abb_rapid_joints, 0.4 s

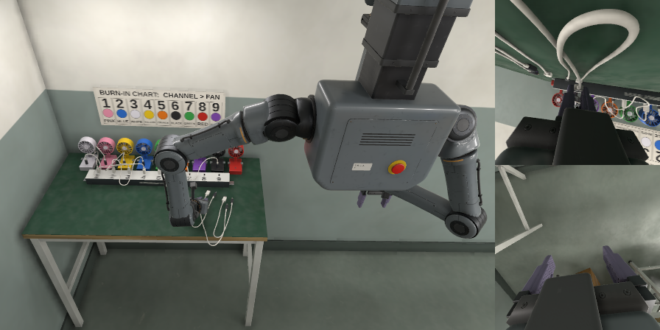R joints -25 26 -33 127 71 -96 -30, 219 -235 126, 0 0 -100, 0 -100 0, 94. L joints 15 68 -104 77 53 4 -103, 315 472 45, 80 -24 -55, 28 96 0, 15. Torso joints 599. Base. Camera -762 420 1133, 77 -9 -63, -7 -100 7
T_ROB_R: MoveAbsJ [-24.7,25.7,-32.7,126.8,70.5,-96.4,-30.1], vmax, fine, tool0;
T_ROB_R: g_MoveTo 94.0;
T_ROB_L: MoveAbsJ [15.0,67.5,-103.7,77.1,53.3,4.2,-103.1], vmax, fine, tool0;
T_ROB_L: g_MoveTo 14.8;
Set_torso [598.8];
Set_base [0.0,0.0,0.0];

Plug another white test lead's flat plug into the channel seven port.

T_ROB_L: MoveAbsJ [14.9,65.6,-103.9,73.6,53.2,6.3,-103.2], vmax, fine, tool0;
T_ROB_L: g_MoveTo 0.0;
